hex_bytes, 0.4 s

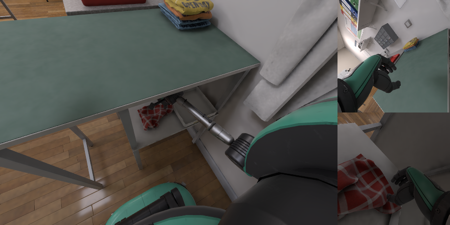R 31 626 473, 14 99 9, -51 -1 86, 38, tips 15 20 124, 21 73 126, 4 74 125, -12 74 122, -27 76 109. L -306 102 181, 20 85 49, -33 53 -78, 35, tips 15 -22 124, 21 -72 126, 4 -72 126, -13 -73 122, -28 -74 109. Base. Head -28 45. Camera 1195, 9 83 55, 99 -11 0

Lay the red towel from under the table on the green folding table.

8107F0895800800800994800800800800800800800800800800800800800800800800800800800800800A0C800800800800800800800800800800800800800800800800800800800800
